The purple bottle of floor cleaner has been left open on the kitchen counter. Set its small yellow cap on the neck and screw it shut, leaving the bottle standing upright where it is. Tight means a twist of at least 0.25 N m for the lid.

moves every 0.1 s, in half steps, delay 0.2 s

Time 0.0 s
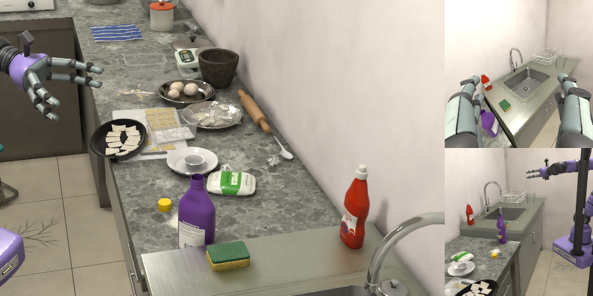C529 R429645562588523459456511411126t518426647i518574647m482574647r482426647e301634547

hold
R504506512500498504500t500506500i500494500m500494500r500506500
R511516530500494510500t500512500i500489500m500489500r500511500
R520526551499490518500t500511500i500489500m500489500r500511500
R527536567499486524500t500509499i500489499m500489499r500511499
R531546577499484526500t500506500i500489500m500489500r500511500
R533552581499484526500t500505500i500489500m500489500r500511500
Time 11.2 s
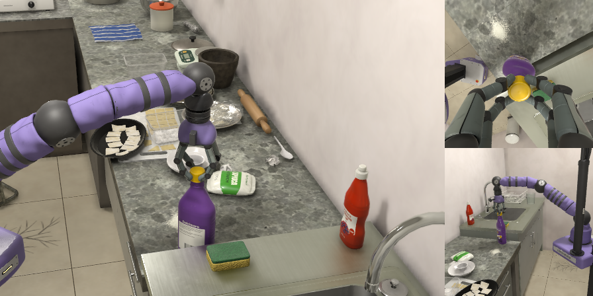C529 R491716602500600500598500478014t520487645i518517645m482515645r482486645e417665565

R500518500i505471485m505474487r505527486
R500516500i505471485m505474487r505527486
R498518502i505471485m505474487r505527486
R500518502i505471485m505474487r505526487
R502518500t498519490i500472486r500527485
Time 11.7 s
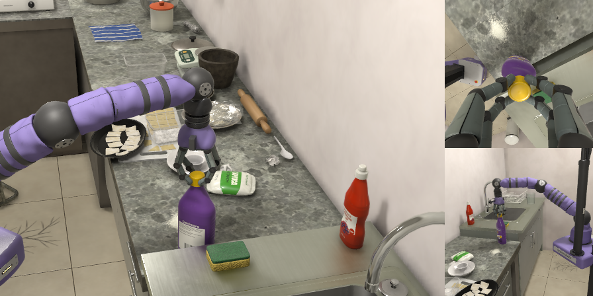C529 R490719602501600499598499478014t520487645i518517645m482516645r482486645e417665564

R502518500502498502500
R500518500
hold
hold
R500522500500506502500t498526485i500461477m500463478r500538476
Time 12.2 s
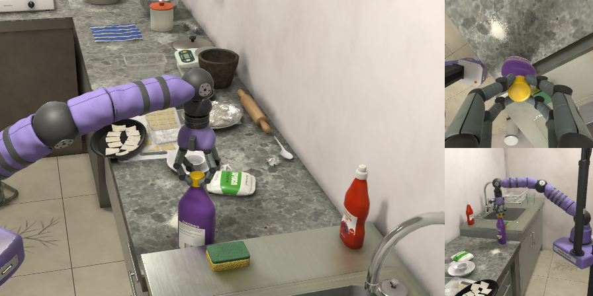C529 R491719602501600500598499479014t521488645i518517645m482516645r482486645e417665564

R500528500500514502500t498528483i500459474m500461475r500540473
R500530500500530502500
R500530500500554504500t497528483m500461475r500541473
R500530500502576504500
R500530500502594502500
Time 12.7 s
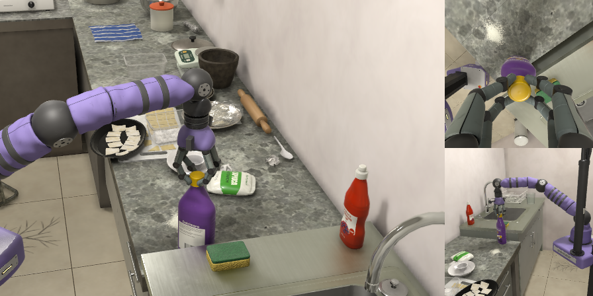C529 R491719602502600500592498462012t522489644i518517645m482515644r482486645e417664564

R502530500502600502500
R502530502502602502500
R502530502502602502500e506508498
R502528500502602502500e508510492
R504528500502604502500e506508492
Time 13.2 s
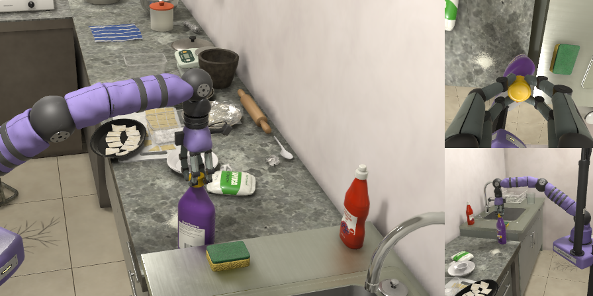C529 R490719602501600500528499404012t522489644i518517645m482515644r482486645e416663566

R502528500502604500500e504504492
R502528500500602500500e500502494
R502528500500602500500e502502492
R502528500500604500500e502500492
R502528496500604500500e502502490
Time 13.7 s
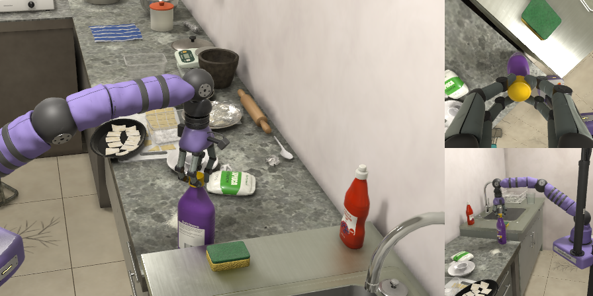C529 R490720602500600500437500422012t522489644i518517645m482515644r482486645e416664566

R502528498500602500500e500500494
R500528500500602500500e500502492
R502528500498604500500e500504494
R504528496498604500500e502502494
R502526498498604500500e502502494
